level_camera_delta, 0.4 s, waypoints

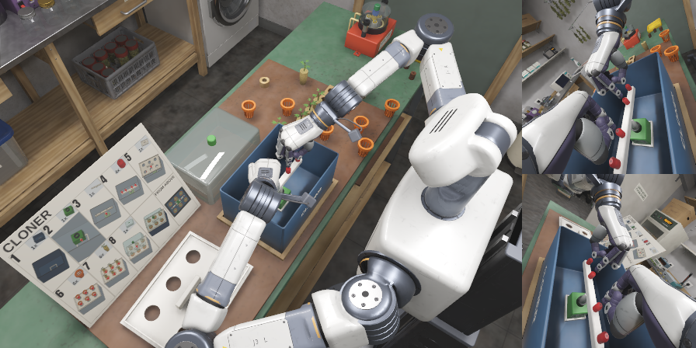R 70 871 642, -23 97 -11, -87 -26 -41, 0, tips 21 44 80, 18 48 125, 6 44 75, -10 40 66, -23 38 59. L 22 871 573, 2 97 26, -8 26 -96, 0, tips 21 -44 80, 17 -47 124, 6 -43 75, -10 -40 66, -22 -38 60. Base. Camera 1022, 0 82 57, 100 1 0

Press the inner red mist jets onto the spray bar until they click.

R501516502t501500500i500500500m500500501r500500500l500500500 L499515499500500500500t500500500i500499501m500500500r500500500l500500501
